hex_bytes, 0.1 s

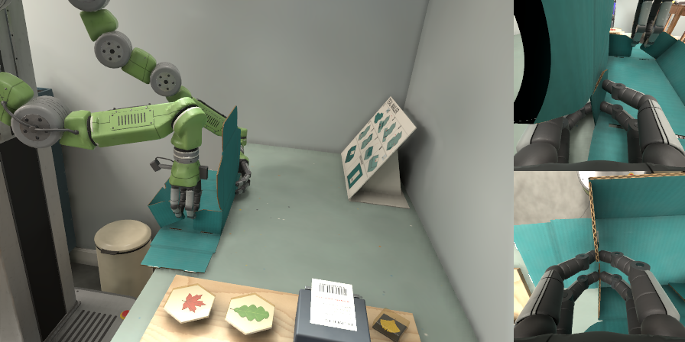R -146 504 837, 0 100 0, 12 0 99, 0, tips 19 -9 145, 18 5 144, -18 7 145, -18 -7 145. L -35 523 1033, 4 34 -94, -100 1 -4, 4, tips 19 10 143, 18 -10 143, -18 -10 143, -18 8 142. Base. Camera 1381, 3 41 91, 100 -7 0

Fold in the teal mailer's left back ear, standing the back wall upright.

8077FC7F1800800800FFF800800800800800800800800800800800800800800800800800800FFF800800800800800800800800800800800800800800800
